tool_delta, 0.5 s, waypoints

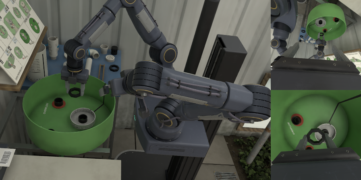R -166 829 969, 0 100 0, 99 0 -12, 55. L 23 568 694, -27 73 63, -92 0 -39, 110. Base. Camera 1749, 8 63 77, 99 -13 0

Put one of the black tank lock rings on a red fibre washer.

R367450559500500457488 L500500500 B500500500
